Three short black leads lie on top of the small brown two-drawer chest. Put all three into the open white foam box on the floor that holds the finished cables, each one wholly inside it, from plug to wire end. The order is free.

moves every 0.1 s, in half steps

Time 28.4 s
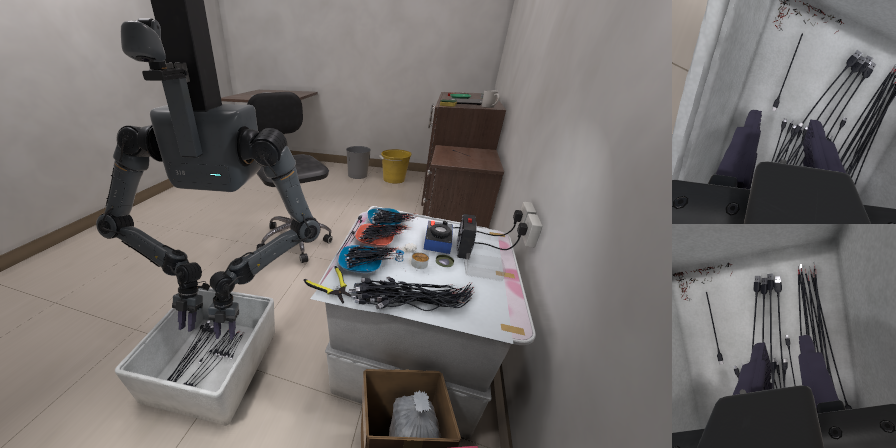C530 R360730459490591461402498521028e289649514 L399732452495597477400494499041e472655516

R490444485490500503500 L519450474505466509500
R488446484492500501500 L526452467505464507500
R486446484492500501500 L531452462505464507500
R482446480490498501500 L534454456505464507500
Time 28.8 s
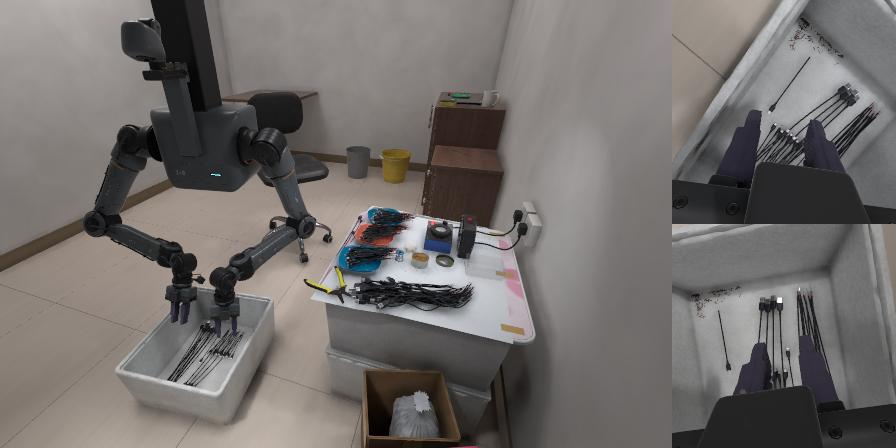C530 R358717455489588454402499521028e283643507 L406722444495598480405489472041e466655524

R481444477490498503500 L536454452505466507500
R477444475492500503500 L541454447505466505500
R477444473492500501500 L546454443505464505500
R477446471490500501500 L550454438505464505500
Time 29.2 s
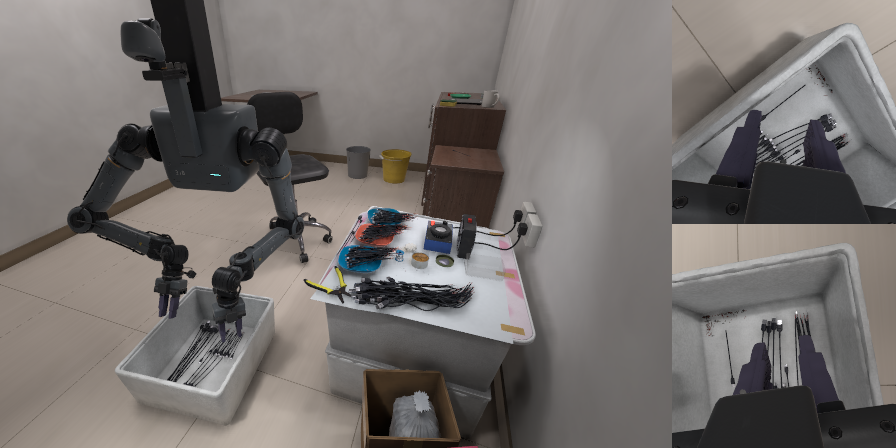C530 R353705450488585448402499520028e276636501 L415711432495598483417486447041e455657525

R475444471490500501500 L550454438505466505500
R474444468492498501500 L553454434503466504500
R474446468492498503500 L555454430503464504500
R474444468490500503500 L557454429505464505500
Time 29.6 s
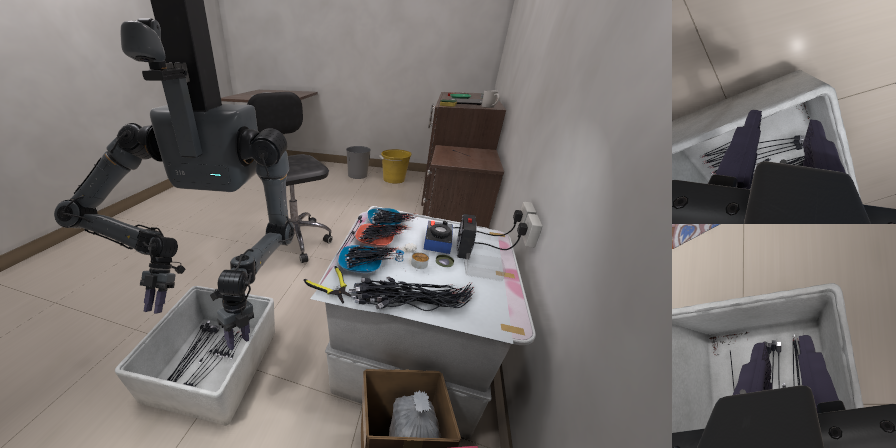C530 R347693443488581442402499519028e270630499 L427701417495599485435486426041e447659515

R472444466490500501500 L560454427505464505500
R470446466492500501500 L558454427504466502500
R470448468492500501500 L557454429504466502500
R470448468492498501500 L559452431506466503500
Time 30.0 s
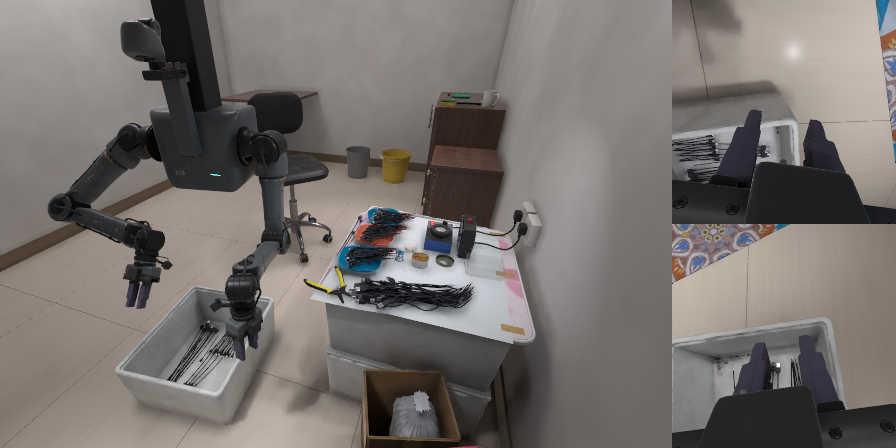C530 R340680436488576437402500519028e265625501 L439691401496599488457487410041e446658498

R468446466492498501500 L559452431506466503500
R468446466490500501500 L559450429504468502500
R470446464490500503500 L557450429504468502500
R471446462490500503500 L555448428504466502500
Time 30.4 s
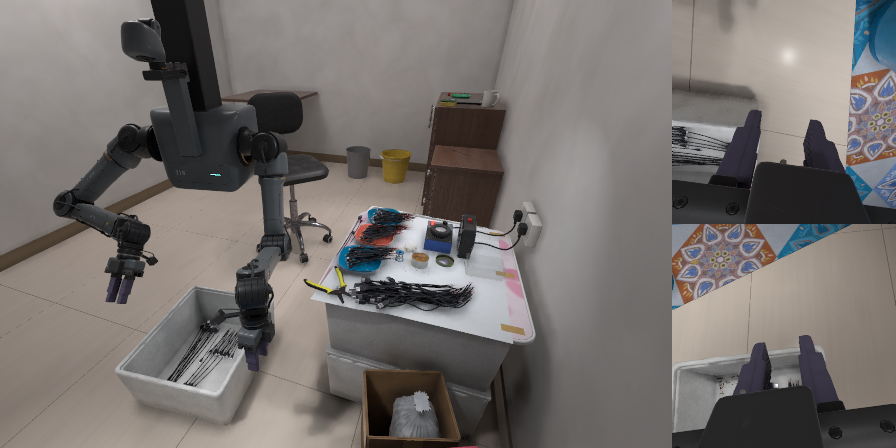C530 R333668429487572432402500518028e262626509 L452680385496599490482490402041e449652478

R470448464492500501500 L557444431504466502500
R468446466492498501500 L557442435504466502500
R470448468490498501500 L554442436504466501500
R470446466490500501500 L554440438504466501500
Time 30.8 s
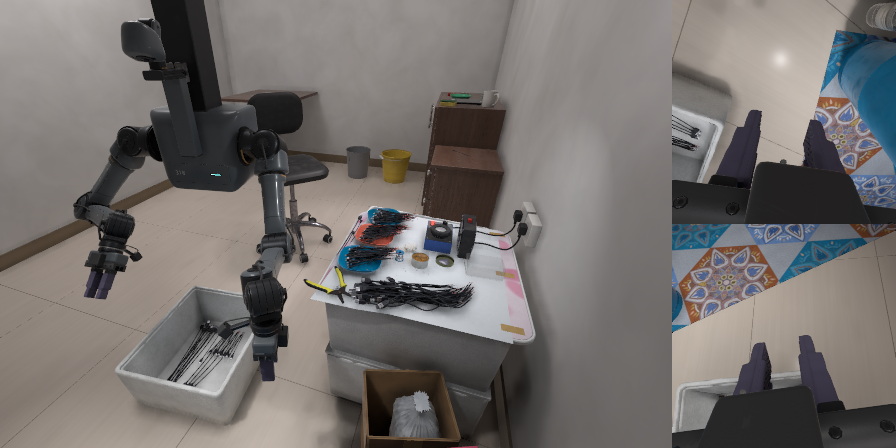C530 R326657421487567427401500517028e267635520 L464667370497600493509493401041e455641460

R467442461490500503500 L550436436504466502500
R467442461490500503500 L548430436504466502500
R468442464490500501500 L546428441504466501500
R470444468490500501500 L543426447504464501500
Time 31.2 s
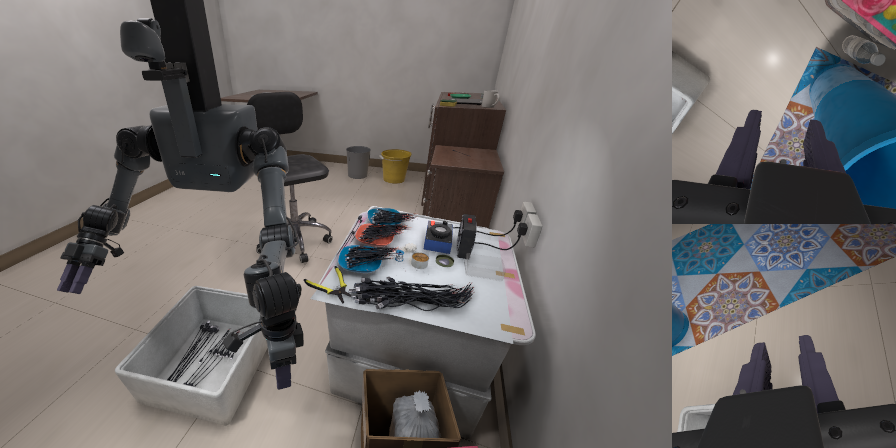C530 R319644413487562422401501517028e281647526 L474651356496600496535497406041e460625445

R472446470492500503500 L542426455504464501500
R473450472492500503500 L533430462504470501500
R475456477492500501500 L524438467502474500500
R480464483494500501500 L517448474502478498500
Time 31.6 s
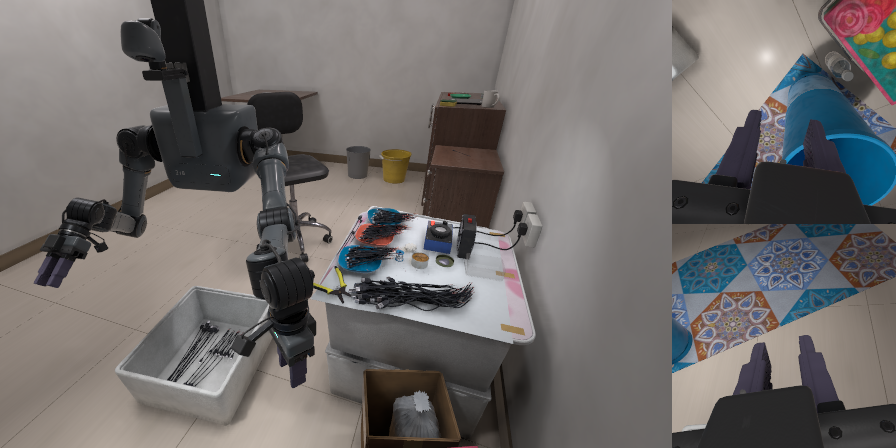C530 R314633408487557419401500516028e297654524 L482637348497600498555500417041e463605434

R487474488496500501500 L512460483502484498500
R491486493 L507478493500492500500
hold
hold
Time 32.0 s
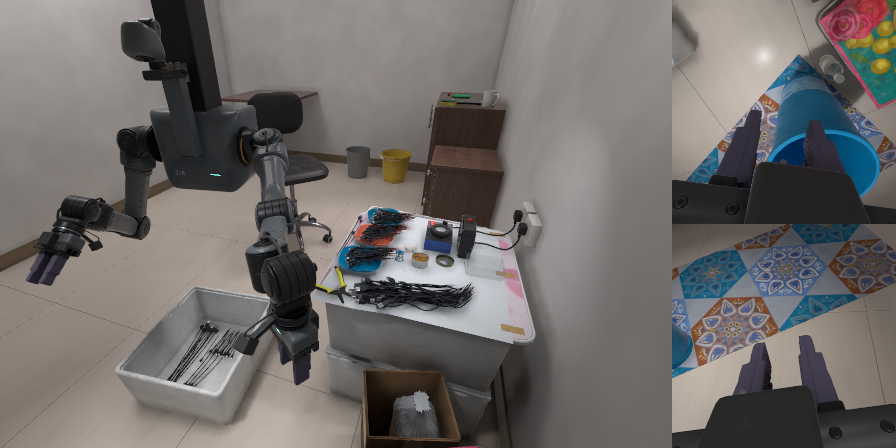C530 R312631406486556418401500516028e301655521 L483632346497600498560500420041e463598432

R500500502 L500500502500500500500
hold
B495500505
B486501514
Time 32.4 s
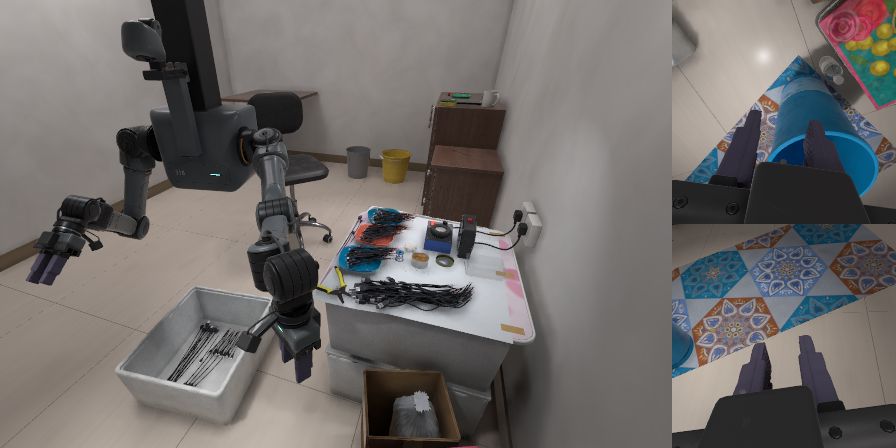C530 R314630406487555418401500515028e301655522 L485632348497600498561500421041e464598433

B475502525
B465502535
B456502543
B449502550
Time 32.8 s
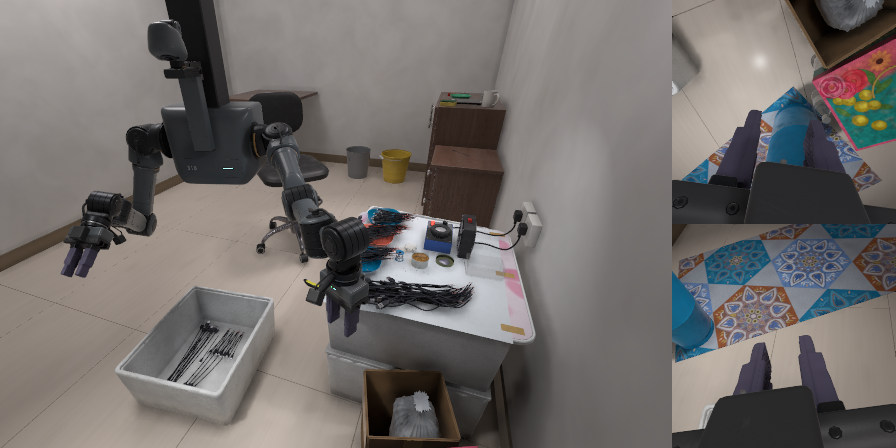C530 R333631416497556417400500504028e305655527 L509632378498600498570500428041e476598455

B444501556
B439501561
B436501564
B434501566
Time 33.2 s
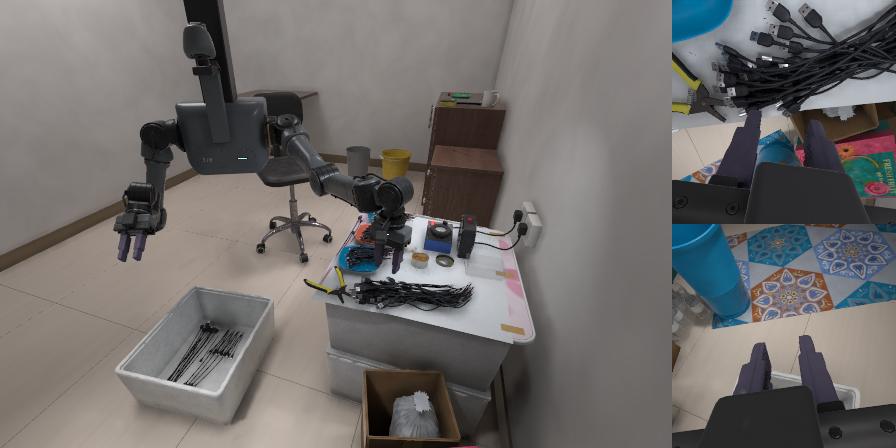C530 R360631434512555418401500485028e311654538 L540632431498600497582500443041e493598499

B434501567
B435501565
B438501562
B444501557
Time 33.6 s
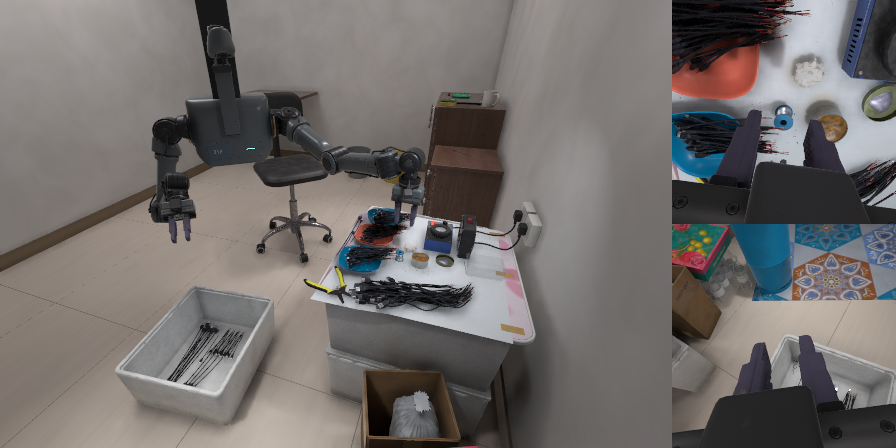C530 R384631460529556422406500466028e316654551 L562632492498600497592500460041e502598550

B450501551
B457502543
B465502535
B474501526
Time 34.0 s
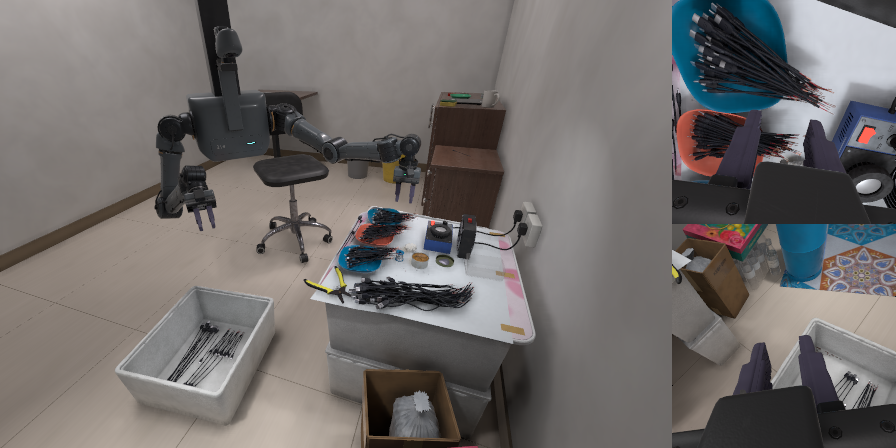C530 R396631478538556426411500454028e317654561 L569633533499600497596500472041e502598585

B484501516
B494501507
B501504504
B506511509
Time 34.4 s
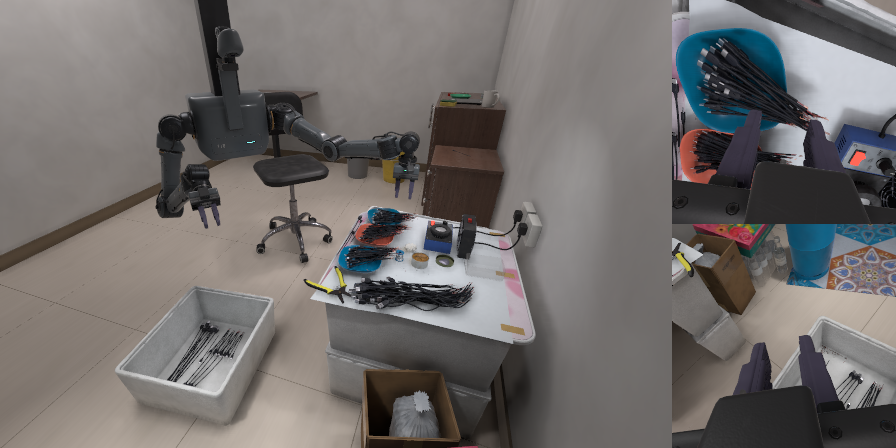C530 R399631480540555427412500452028e318655563 L570633539499600497597500474041e502598593

B509519518
B511527526
B513534532
L507498505 B515541538
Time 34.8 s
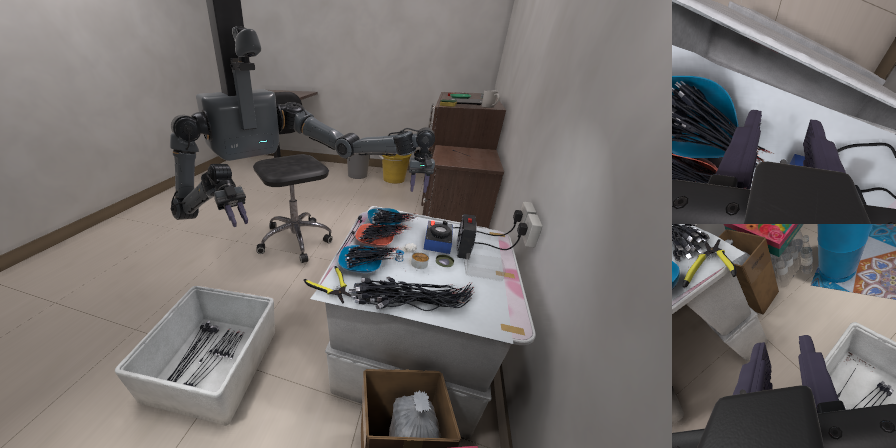C530 R426631484546556431417500444028e336655560 L591633557499600497599500483041e516598603

B517546544
B520551549
B522555552
B523560556
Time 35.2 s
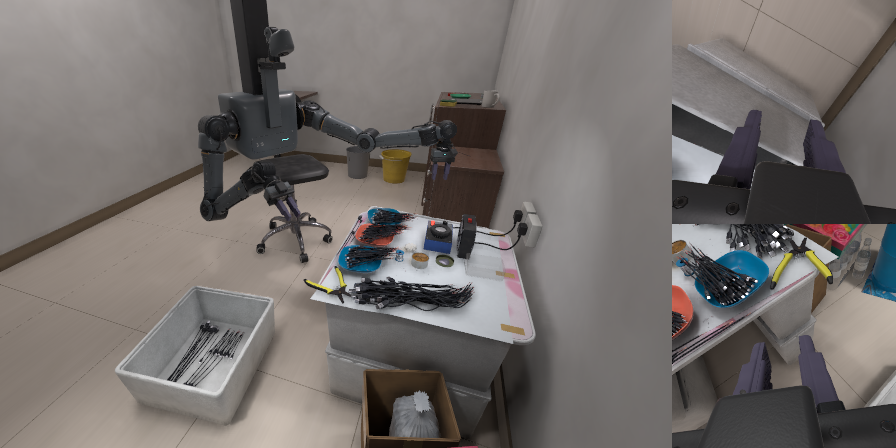C530 R472631496556555439427500432028e369655557 L624633594500600496600500498041e541598627

B523562558
B523563560
B524564561
B524564560
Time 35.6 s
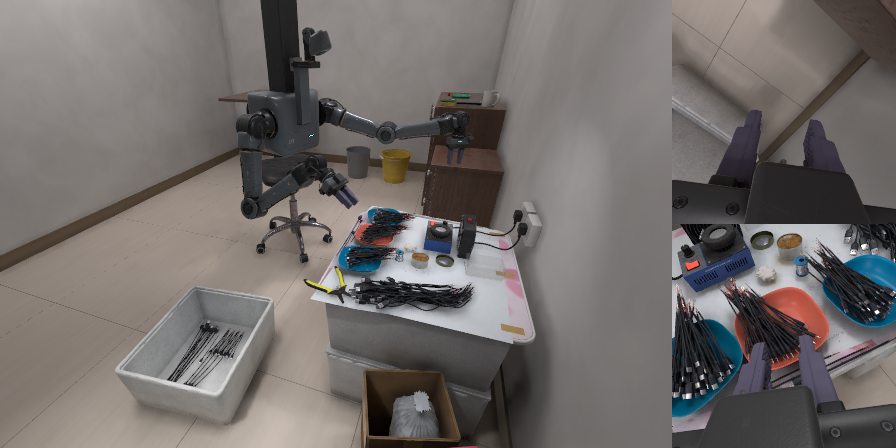C530 R519631518566555449439500421028e411654562 L652632639500600496599500515041e568598662

B524563558
B523560556
B522557554
B520553550
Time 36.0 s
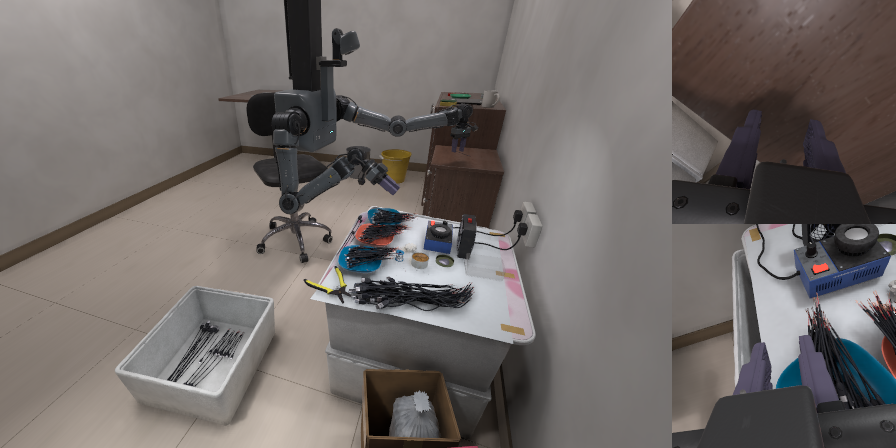C530 R569631553574555463455500411028e451654573 L677632698501600497594500534041e587598700

B518547545
B516541540
B514535534
B512529527
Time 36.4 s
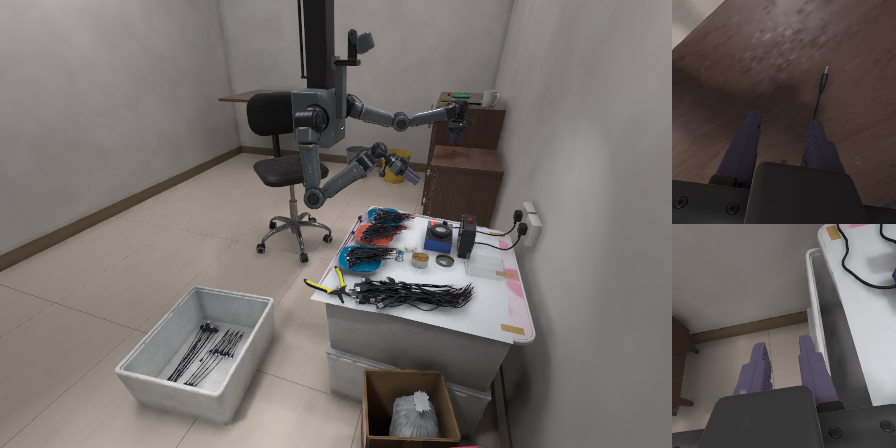C530 R592631576578555471465500406028e477654585 L684632732501600497590500544041e596598728

B509522521
B506514514
hold
hold
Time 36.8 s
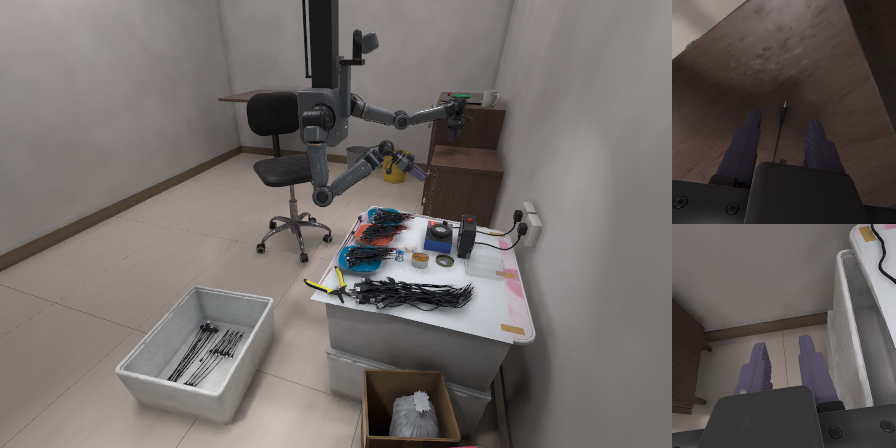C530 R602631587579555474469500405028e486654590 L686632746502600497588500548041e598598738

R493500491500500500500
hold
hold
hold
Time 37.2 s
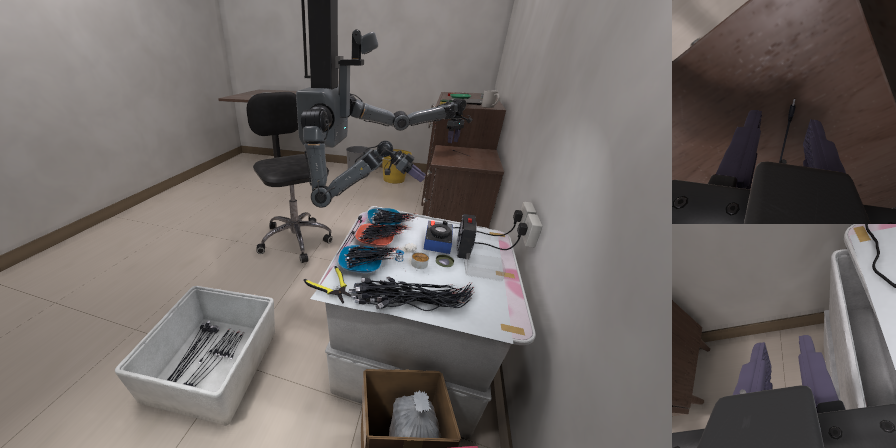C530 R601631585579555474469500405028e485655591 L685632745501600497588500547041e598598738

hold
hold
hold
L507526491500500500489
